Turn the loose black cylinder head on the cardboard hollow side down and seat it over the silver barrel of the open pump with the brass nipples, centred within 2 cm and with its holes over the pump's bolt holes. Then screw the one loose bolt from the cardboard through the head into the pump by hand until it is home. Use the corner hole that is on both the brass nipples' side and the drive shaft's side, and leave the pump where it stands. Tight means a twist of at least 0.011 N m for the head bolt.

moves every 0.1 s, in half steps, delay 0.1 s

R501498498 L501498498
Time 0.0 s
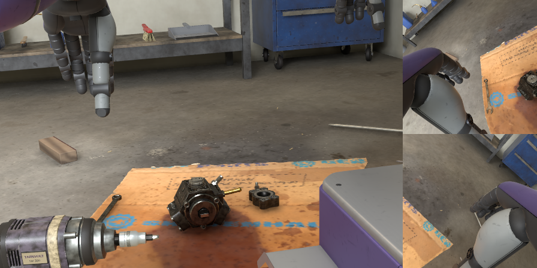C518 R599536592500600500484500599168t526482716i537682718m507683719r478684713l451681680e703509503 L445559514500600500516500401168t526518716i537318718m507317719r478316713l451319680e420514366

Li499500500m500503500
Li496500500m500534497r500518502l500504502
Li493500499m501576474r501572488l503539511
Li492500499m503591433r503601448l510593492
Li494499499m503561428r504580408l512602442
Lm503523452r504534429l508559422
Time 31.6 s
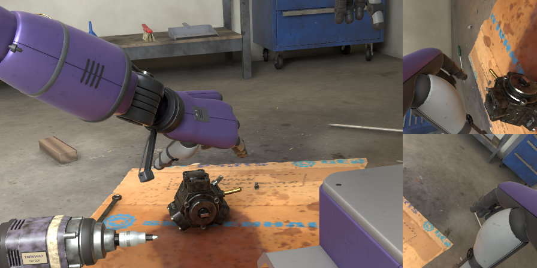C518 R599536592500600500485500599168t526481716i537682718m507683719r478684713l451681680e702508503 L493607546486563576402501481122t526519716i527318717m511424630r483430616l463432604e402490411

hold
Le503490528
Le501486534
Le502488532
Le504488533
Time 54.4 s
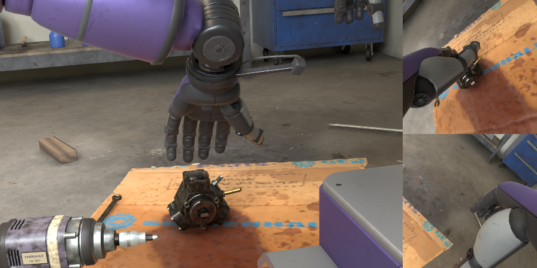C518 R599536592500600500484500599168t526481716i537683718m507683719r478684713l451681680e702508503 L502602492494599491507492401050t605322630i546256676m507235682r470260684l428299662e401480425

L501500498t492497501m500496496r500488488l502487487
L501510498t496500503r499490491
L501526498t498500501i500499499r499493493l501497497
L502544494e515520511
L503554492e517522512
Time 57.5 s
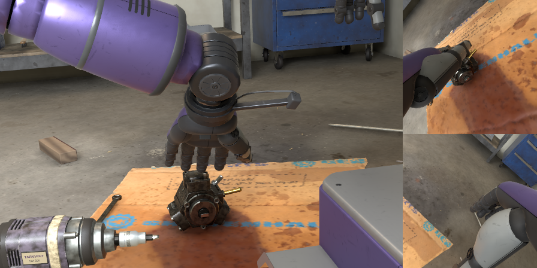C518 R599536592500600500484500599168t526481716i537683718m507683719r478684713l451681680e702508503 L501616494493599492507492401052t597318630i547249669m506232678r469247670l430285649e405486426

L520500496e513508523
L515500486m502503503e510506516
L507502479e504504506
L497502478
L490502480m500503504
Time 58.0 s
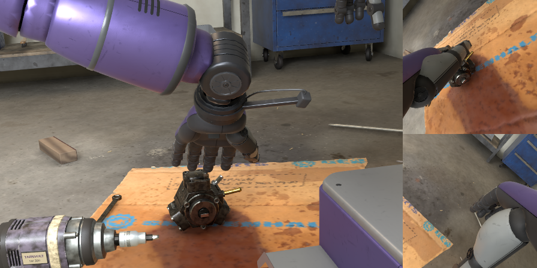C518 R599536592500600500484500599168t526481716i537683718m507683719r478684713l451681680e702509503 L504616491493599492507493401052t597318630i547249669m508232678r469247670l430285649e406487427

L483502488
L478502501
L480502510
L488502517
L500502519m499503503
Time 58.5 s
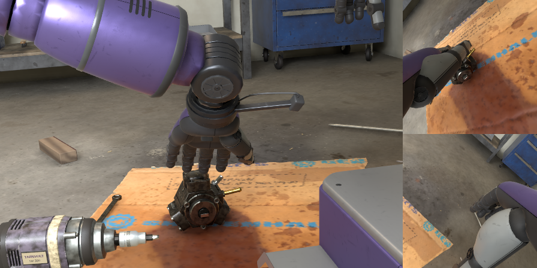C518 R599536592500600500484500599168t526481716i537683718m507683719r478684713l451681680e702509503 L500616492493599493507493400052t597318630i547249669m508232679r469247670l430285649e404485425

L510502516
L515502507
L518502496
L515502486m501502502e511506518
L509502480
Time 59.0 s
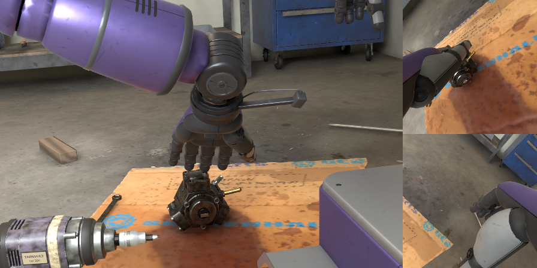C518 R599536592500600500484500599168t526481716i537683718m507683719r478684713l451681680e702509503 L504616493493599492508492401052t597318630i547249669m507232678r469247670l430285649e406487428

L499502478
L489502482
L480502489
L477502501
L482502511
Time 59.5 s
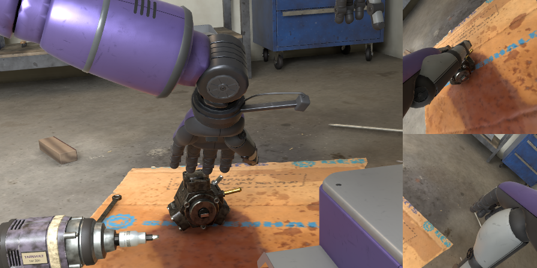C518 R599536592500600500484500599168t526481716i537683718m507683719r478684713l451681680e702509503 L501617490493599493507493400052t597318630i547249669m508232678r469247670l430285649e404486425

L490502518
L500502519m499502503
L510502516
L516500508e516504528
L518500496m502502503
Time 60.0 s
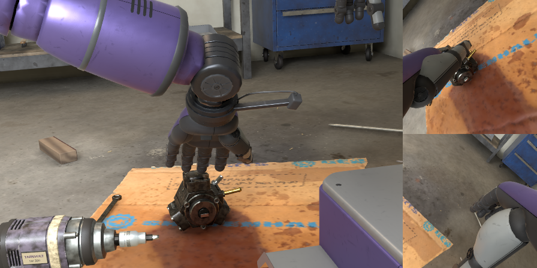C518 R599536592500600500484500599168t526481716i537683718m507683719r478684713l451681680e702509503 L502617494493599491508492401052t597318630i547249669m506231678r469247670l430285649e406486428

L515500486
L509502480m502502502
L497502482m501501501
L487502489m500502502
L484502497m499503503
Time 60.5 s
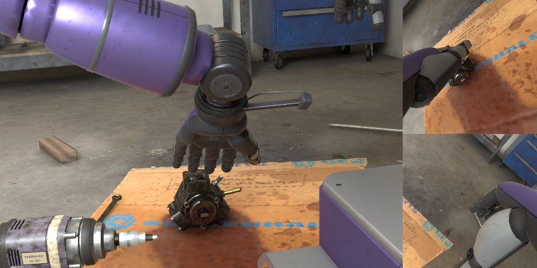C518 R599536592500600500484500599168t526481716i537683718m507683719r478684713l451681680e702508503 L504617491493599492507492401053t597318630i547249669m510230677r469247670l430285649e406487427

L490500499m498504504
Lm498504505
Lm498504504
Lm498504504
L494502498
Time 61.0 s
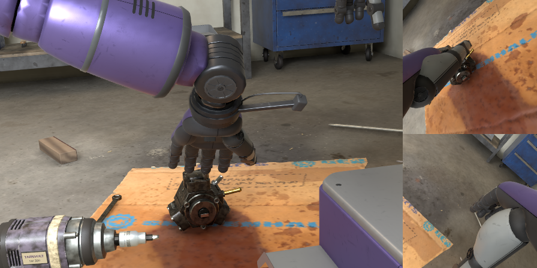C518 R599536592500600500484500599168t526481716i537683718m507683719r478684713l451681680e702508503 L502617491493599492507493401052t597318630i547249669m508232678r469247670l430285649e405487426

L487504496m499503504
L487504502
L492502512
L499502516
L508502515e513500532
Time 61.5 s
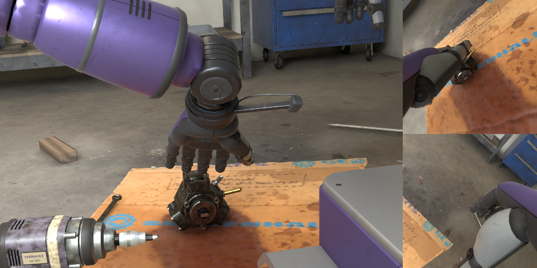C518 R599536592500600500484500599168t526481716i537683718m507683719r478684713l451681680e702508503 L501617492493599493507493400052t597318630i547249669m507232679r469247670l430285649e405486425

L514502509
L520502498
L517502487m502503504
L509502478
L497502476m502504504
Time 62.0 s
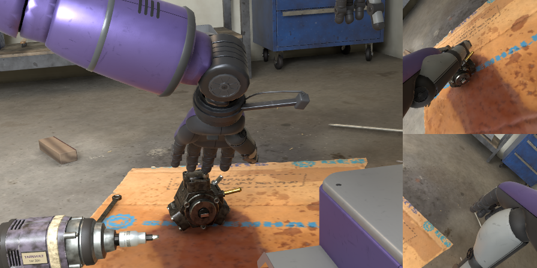C518 R599536592500600500484500599168t526481716i537683718m507683719r478684713l451681680e702509503 L504617493493599492508493401052t597318630i547249669m507231678r469247670l430285649e407488428

L487502481m500503503
L480502489m499503503
L477502501
L480502510m497503502
L490504518
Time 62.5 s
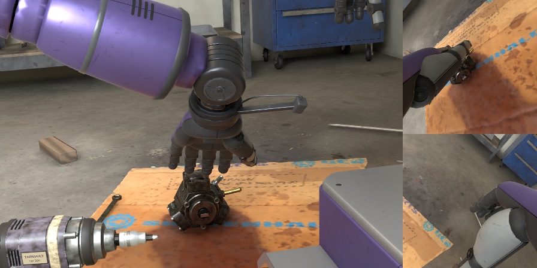C518 R599536592500600500484500599168t526481716i537683718m507683719r478684713l451681680e702508503 L501617491493599493506493400052t597318630i547249669m509232679r469247670l430285649e404486424

L500502519m498502503e510498528
L508502515
L515502507m500503504
L520500496
L517500487
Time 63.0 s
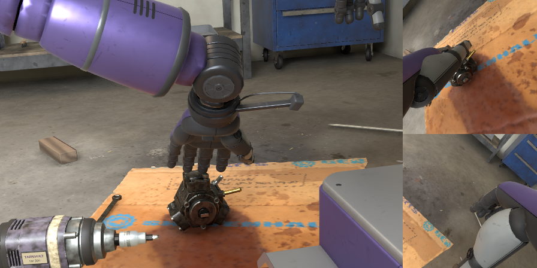C518 R599536592500600500484500599168t526481716i537683718m507683719r478684713l451681680e702509503 L503617494493599492508492401052t597318630i547249669m505231678r469247670l430285649e406487428

L509502478m502504504
L497504476
L487504481
L480502489
L477502499e492484504
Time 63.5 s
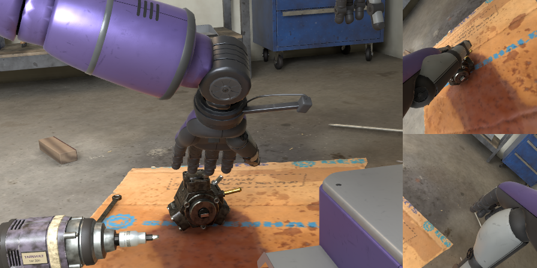C518 R599536592500600500484500599168t526481716i537683718m507683719r478684713l451681680e702509503 L503617490493599493506493400051t597318630i547249669m509233679r469247670l430285649e405487425

L480504510e496486513
L490504518m498502503
L501502517
L508502515
L515502507m501503503
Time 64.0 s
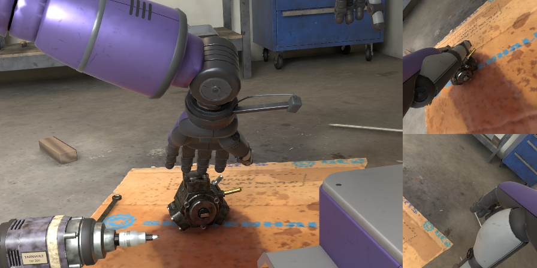C518 R599536592500600500484500599168t526481716i537683718m507683719r478684713l451681680e702509503 L501618493493599492507493401052t597318630i547249669m506232679r469247670l430285649e405486427

L520502496
L517500487
L509502478m502503504
L497502476m501503504
L487502481
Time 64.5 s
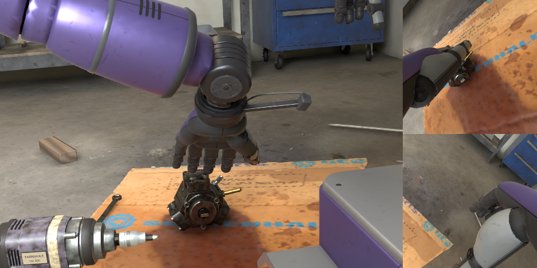C518 R599536592500600500484500599168t526481716i537683718m507683719r478684713l451681680e702509503 L504618491493599492507492401052t597318630i547249669m509231678r469247670l430285649e406488427

L480502489e492486499
L477502499m498503504
L480502510
L490504518m498503503
L500502519
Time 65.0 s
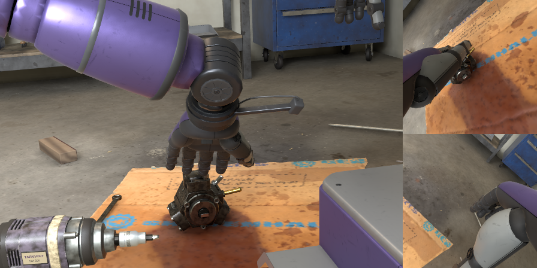C518 R599536592500600500484500599168t526481716i537683718m507683719r478684713l451681680e702509503 L501618491493600493507493400052t597318630i547249669m508231678r469247670l430285649e404486425

L508502515m499503502
L515502507m500503503
L520502496m501503503
L518500485m502503504
L509502478e504502508
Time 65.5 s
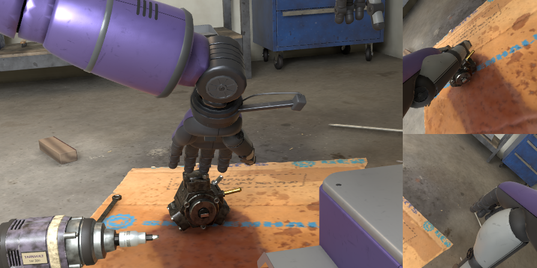C518 R599536592500600500484500599168t526481716i537683718m507683719r478684713l451681680e702509503 L504618494493599492508492401052t597318630i547249669m506231677r469247670l430285649e407488428

L498502480m502504505
L487502489
L483502494
Lm498503504
Lm496503504
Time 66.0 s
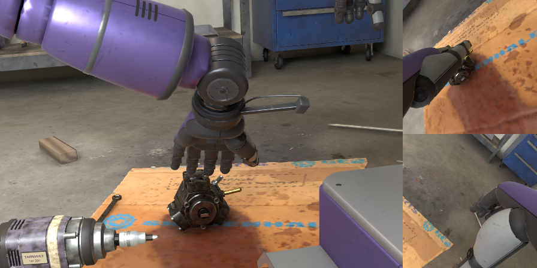C518 R599536592500600500484500599168t526481716i537683718m507683719r478684713l451681680e702509503 L503618491493599493506493400052t597318630i547249669m510231678r469247670l430285649e405487426

hold
Lm497503503
L494502498
L486502497
L484502503m499504504
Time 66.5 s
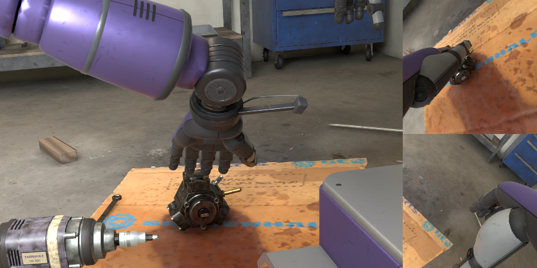C518 R599536592500600500484500599168t526481716i537683718m507683719r478684713l451681680e702509503 L502618491493599492507493400052t597318630i547249669m507231678r469247670l430285649e405487425

L490502511
L499502516m500504504
L508502515m500503503
L515502507
L518502496m502502503
